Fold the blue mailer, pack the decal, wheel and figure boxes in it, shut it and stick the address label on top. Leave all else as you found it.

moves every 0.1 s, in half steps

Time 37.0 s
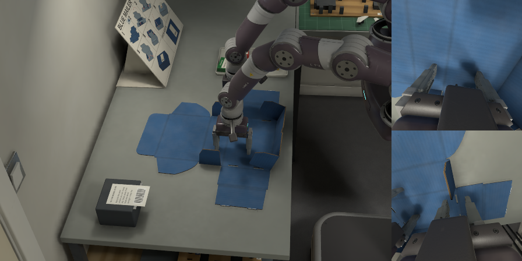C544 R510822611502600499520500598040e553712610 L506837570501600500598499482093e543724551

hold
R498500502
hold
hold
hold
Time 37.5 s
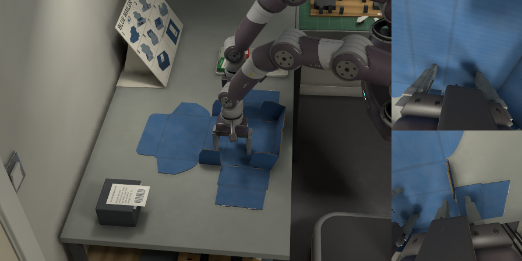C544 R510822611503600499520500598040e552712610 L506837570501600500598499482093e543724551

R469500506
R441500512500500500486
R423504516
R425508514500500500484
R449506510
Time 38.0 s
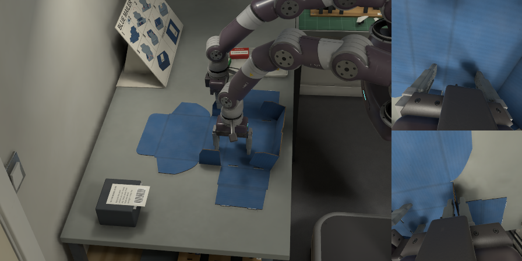C544 R495823614503600500520500598016e549724612 L506837570501600500598499482093e543724551

R476504504500500502484 L504524498
R490502501 L506508500
R494502502 L514492507
L546486526
L573484546
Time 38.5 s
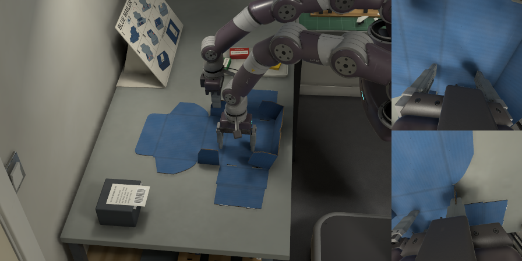C544 R492823614503600499520500598002e549727612 L511835574501600500598499482094e544720553

L577498548
L559510539
L533520521
L512522507
L502518500
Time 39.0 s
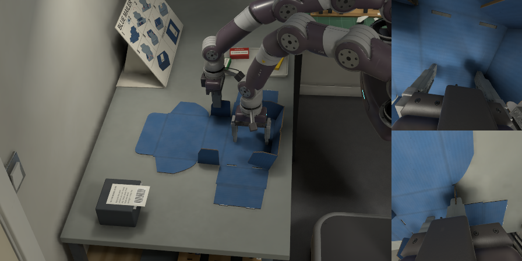C544 R493823614502600500520500598002e549727612 L521837580501600500598499482094e550718560

hold
hold
R510498501500500502505 L502522500
R520490500500500504500 L502524500
R532486498500500504500
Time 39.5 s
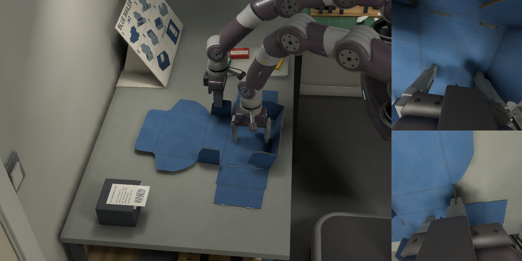C544 R494822614497600500520500598003e549723612 L521837580501600500598499482094e550719560

R540486495500500500500
R547488494502500500505
R551492494502498502500
R555498492502498502500
R557504492502500502500
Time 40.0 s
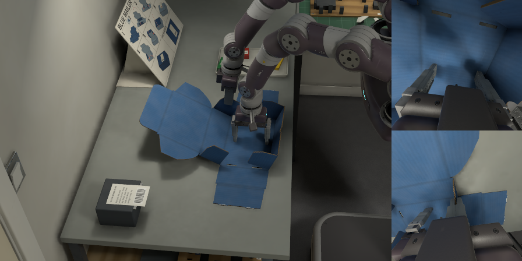C544 R503819612489599501520501598003e553710611 L521837580501600500598499482094e549719560

R559512492500500502500
R559520492498500502500
R555528492496500502500
R551536492496500502500 L502524500
R545542493496502500500
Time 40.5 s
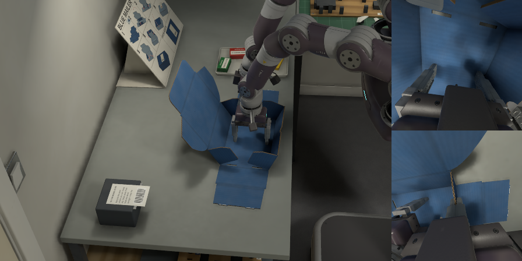C544 R515821610480598500517503598003e557704610 L521837580501600500598499482094e549719560

R537546495496502500500
R520542498496502502500
R508538501
R496532502498502500500
R494528502
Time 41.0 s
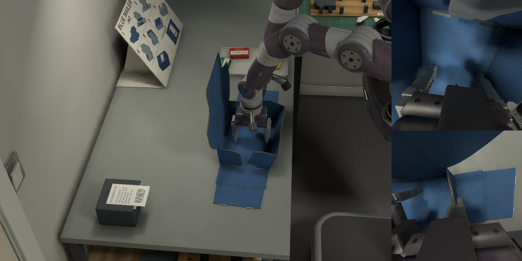C544 R521825609477597500517504598004e559706609 L521837580501600500598499482094e549720560

R492526501
R488522503496502496505
hold
hold
R484514501
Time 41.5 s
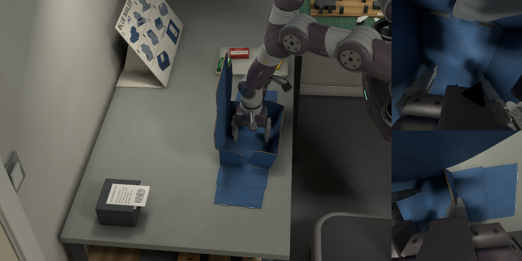C544 R522827609478597499518505598004e560707610 L521837581501600500598499482093e549719560

hold
hold
R484514503500502498490 L503500492
Re468502498 L503474482
R490512499500502498500 L496446468500502498500
L493428455498504496496
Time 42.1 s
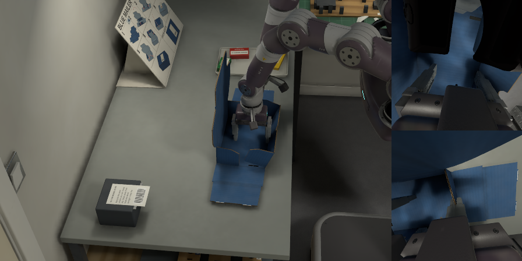C544 R519827610477597500518504598003e557706609 L521831577502600500598498482094e549713558

L494424445498506494500
L492426441499506492500
L493438435497506492500
L494454425497506492496
L490480417497506492500
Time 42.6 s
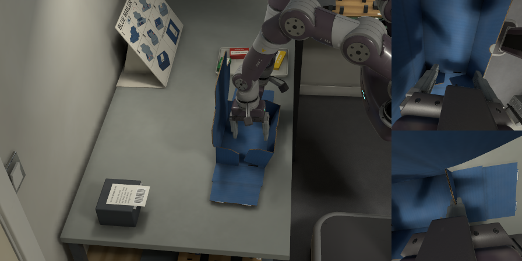C544 R519827610477597500518504598003e556706609 L519815562507600499597492476086e548697546

L488506419496506494500
L492526447
L496534480
L496524498
L496514502500502502491
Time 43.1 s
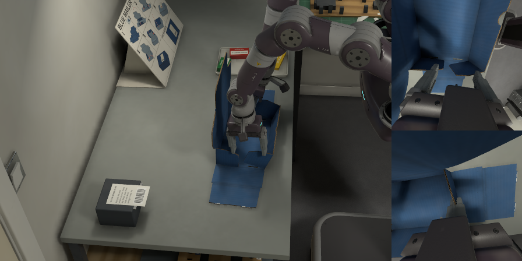C544 R520827610476597501518503598003e556706609 L517818550511599497596489474086e545700540

R502500504500500502500 L502502500500500500500
R500498500500500500500e500500500 L500500500500500500509e500504500
R496498496
hold
hold
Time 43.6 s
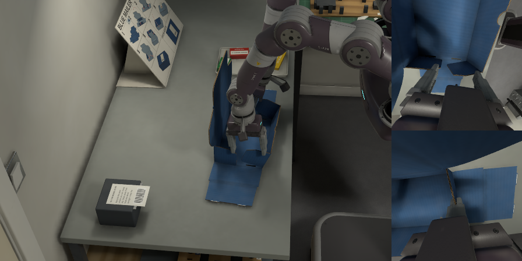C544 R520827611476597502517503598002e555705610 L517818551511599497596489474085e545700540

R498500496498500502500 L500486500
L494474504
L481480509500504500500
R500500498498498500500 L471496512500508500497
L477518508
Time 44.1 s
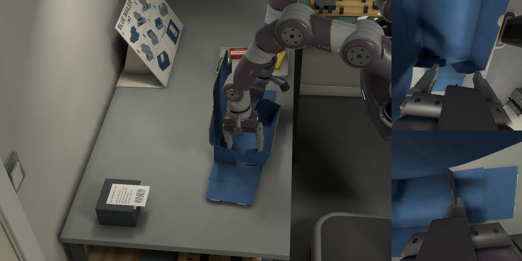C544 R520827611476597501517503598002e556706610 L514815552511599497595488471083e545700540

L492530503
L498524502
R499500486 L498516502502502504492
R499500486498504502500 L496516502502502506500
R499502486498504502519e491500489 L494516502503502510492e500508500
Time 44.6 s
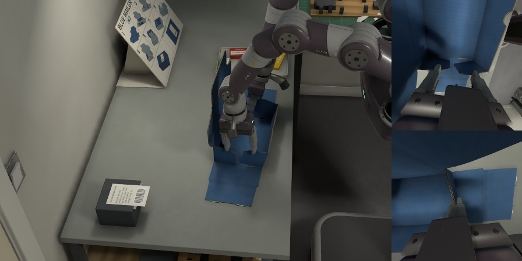C544 R520827612477597501516503599003e557706611 L511818553510599497595489469074e543704541

L494518502505502512500
L492518501505502514493
R503500490 L496520498
R504496496 L498522498
R504482498 L500522498
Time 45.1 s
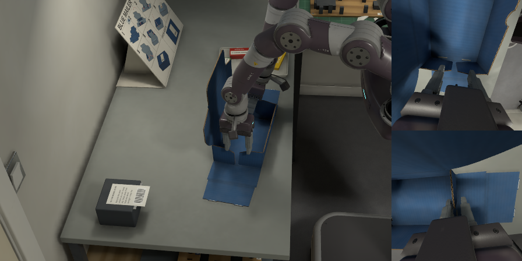C544 R520826611476597500517504599022e556705610 L509819553503600499595496468058e544703541

R500460498500496500500e520466500
R498444504506476496500
R497438516511454493478e525454510 Le496516500
R503452536513442489500
R514472557513440489500
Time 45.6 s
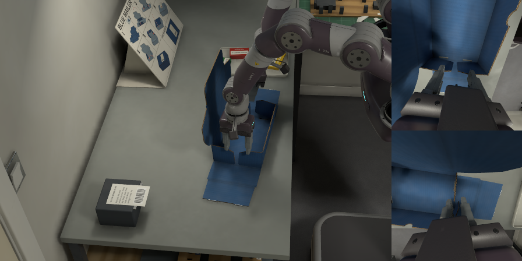C544 R520814615480598501490497599022e561696612 L509819554501600499595498468057e544703541

R521492572511440489500
R522506578509440489500
R522520578507442490500
R522528578507444490500
R520534576507442490500
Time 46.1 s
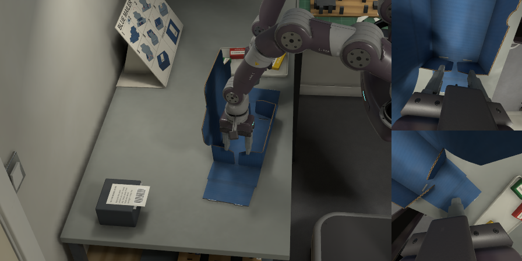C544 R526816634489599499440494580000e562698626 L509819554501600499595499468057e544703540

R516538573507442490500
R517542571505444492500
R515548565503444492500
R512556547503442492500
R508560529503444492500
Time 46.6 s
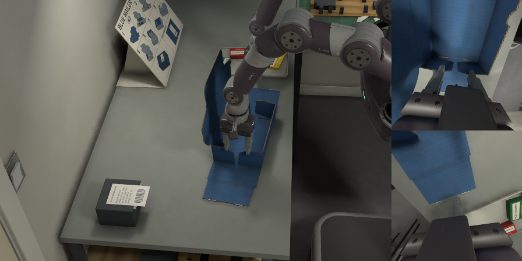C544 R531828652498600498408499539000e562711639 L509819554501600499595499468057e544703540

R501548512502462494500
R500532504
R498516500
R500508498
hold
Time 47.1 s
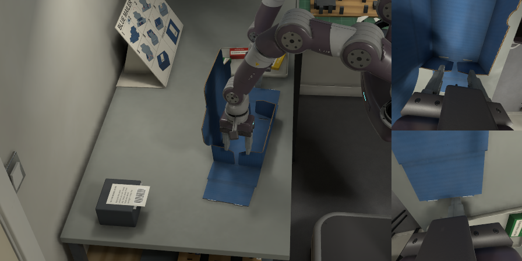C544 R531835654500600499403501523000e560717640 L509819554501600499595499468057e544703541

hold
R511504493500506500500 L508520501500510496500
R519502485500508500500 L510520505500520496500
R516500477 L510522505498522496500
R504500474498504498500 L508522503496516494500
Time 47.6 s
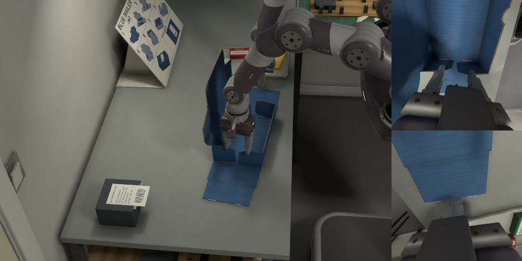C544 R533835652500600500403500526000e561716639 L509819555501600499591498458057e545703541

R496500480
R495500486 L506522496498504494500
R497498488
R497492490
R497480490
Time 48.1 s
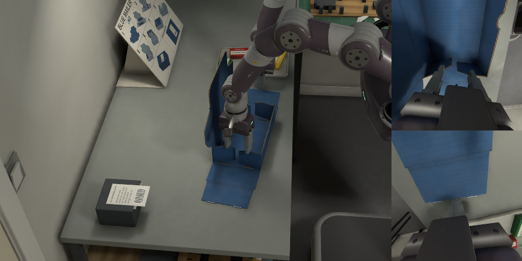C544 R533835650501600500404501527000e560715637 L509819555504600498589496455058e544704542

R497470488
R496458480
R492448471
R489442461500500500500 L509518493
R489448457498500500500
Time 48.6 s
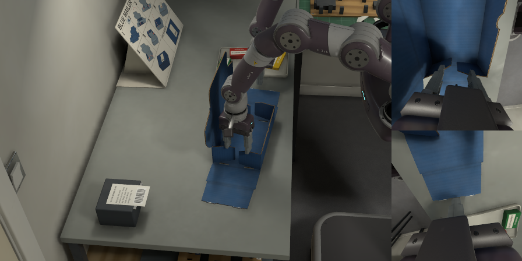C544 R531824644500600499404500527000e561705633 L509819555504600498589496455058e544704542

R500486496488500503500
R511526541479500506500
R513532545484500505500
hold
R502500500
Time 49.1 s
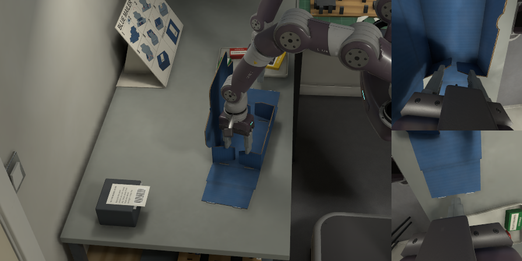C544 R533825649498599489404501527000e564707640 L509819555504600498589496455058e544704542

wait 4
R500498498
hold
hold
hold
R504526506512500497500 L509520493498498496500
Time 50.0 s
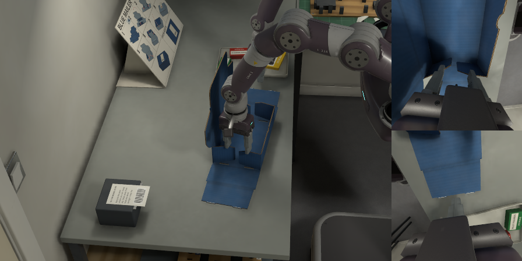C544 R533825648498599489404501527000e564707640 L509819555504600498589496454058e544704542

R507550513521500494500 L509524493
R504550506516500495500 L509526493
R500534496 L509528493498498496500
R499518492 L509528493
R499508492
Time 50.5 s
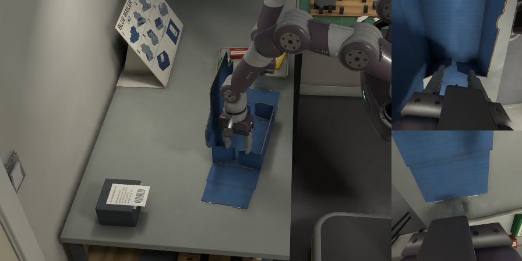C544 R533835650501600499404501527000e560715638 L509820555504600497589495455057e544705542

R497502490
R495500488
R495500484
R495498482
R495494484 L509528493500500496500
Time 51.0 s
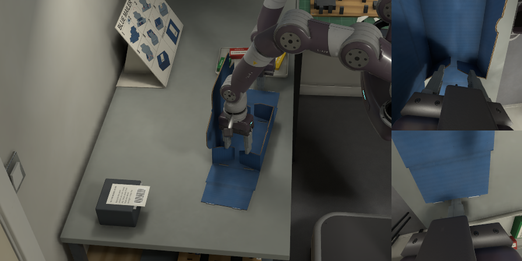C544 R533835648501600500404501527000e560715636 L509820555504600497589495455058e544705542

R497488488
R497480488
R495470484
R494460477
R490450467
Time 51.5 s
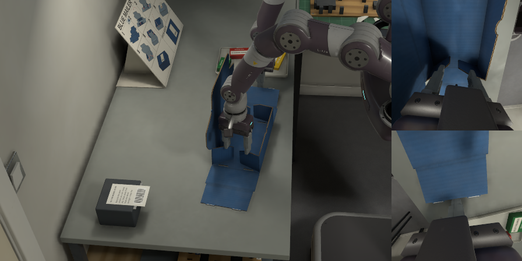C544 R532829646501600500404500527000e560710634 L509820556503600497589496455058e544705542

R486446453
R486452451496500500500
R499490492488500503500
R513528541479500506500
R513532545482502505500
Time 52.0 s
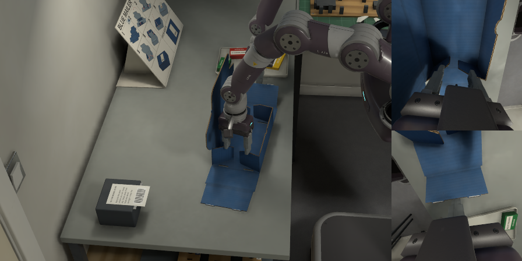C544 R532823643499600493404501527000e562705635 L509820555504600498589496455059e544705542

R505512518
hold
hold
hold
L513524493
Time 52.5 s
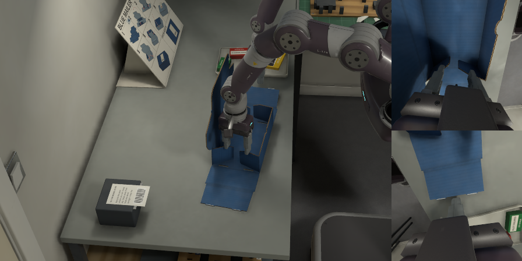C544 R532825646498599489404501528000e563707638 L509820555503600498589496455058e544705542

R502518506494500504500 L513524491499500492500
R505548516481500507500 L513522487497498492500
R503552510473500508500 L511520481497496492500
R497526490469500508500 L512520477497492492500
R494502477477500508500 L510522477
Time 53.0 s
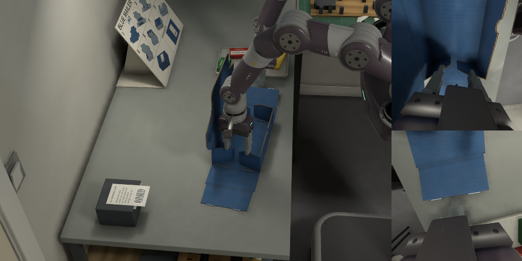C544 R533833648493596472404501527000e565717646 L509820554505600497590494457058e544705541

R495496484490500505500 L509522481
hold
hold
R500498498
R500496494498500500500 L509524493498498498505
